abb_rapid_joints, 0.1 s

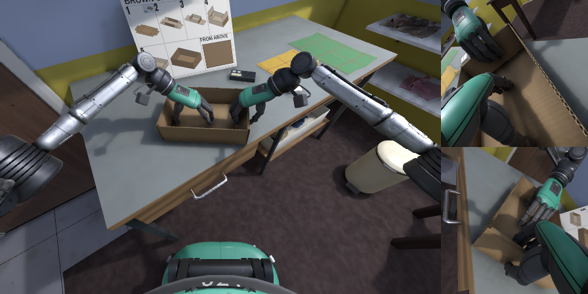R joints 69 39 -58 86 97 -69 -53, 544 -82 819, 1 9 -100, 5 99 10, 29, tips 15 28 123, 21 72 125, 4 72 125, -13 71 121, -28 70 109. L joints 67 33 -54 76 91 -77 -62, 564 96 795, 1 -3 -100, 3 100 -3, 96, tips 16 9 122, 21 -106 124, 4 -107 125, -13 -107 121, -28 -104 102. Torso joints 181. Base. Head 0 44. Camera 166 0 1217, 56 0 -83, 0 -100 0
T_ROB_R: MoveAbsJ [68.6,39.3,-58.4,86.3,97.0,-68.9,-53.2], vmax, fine, tool0;
T_ROB_R: g_MoveTo 29.3;
T_ROB_R: Set_thumb [15.1,27.7,122.9];
T_ROB_R: Set_index [20.6,71.9,125.1];
T_ROB_R: Set_middle [4.3,72.1,125.1];
T_ROB_R: Set_ring [-12.6,71.2,121.0];
T_ROB_R: Set_little [-27.7,70.0,109.0];
T_ROB_L: MoveAbsJ [67.1,32.6,-53.6,76.1,91.3,-77.0,-61.6], vmax, fine, tool0;
T_ROB_L: g_MoveTo 96.0;
T_ROB_L: Set_thumb [15.9,9.5,122.3];
T_ROB_L: Set_index [20.8,-105.8,124.1];
T_ROB_L: Set_middle [4.0,-106.5,125.2];
T_ROB_L: Set_ring [-12.6,-106.7,121.3];
T_ROB_L: Set_little [-28.0,-104.4,102.2];
Set_torso [181.4];
Set_base [0.0,0.0,0.0];
Set_head [0.0,44.0];

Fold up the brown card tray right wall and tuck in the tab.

T_ROB_R: MoveAbsJ [68.8,39.4,-58.6,86.1,96.6,-69.2,-53.1], vmax, fine, tool0;
T_ROB_R: g_MoveTo 23.8;
T_ROB_R: Set_thumb [15.1,30.7,122.9];
T_ROB_R: Set_index [20.5,68.7,124.2];
T_ROB_R: Set_middle [4.3,69.3,124.2];
T_ROB_R: Set_ring [-12.6,70.8,121.0];
T_ROB_R: Set_little [-27.7,68.7,109.0];
T_ROB_L: MoveAbsJ [66.8,32.3,-53.8,75.4,91.2,-76.9,-62.1], vmax, fine, tool0;
T_ROB_L: Set_thumb [16.0,8.6,122.4];
T_ROB_L: Set_index [20.8,-106.7,123.5];
T_ROB_L: Set_middle [4.9,-103.6,126.2];
T_ROB_L: Set_ring [-12.5,-106.3,121.3];
T_ROB_L: Set_little [-28.2,-104.3,102.2];
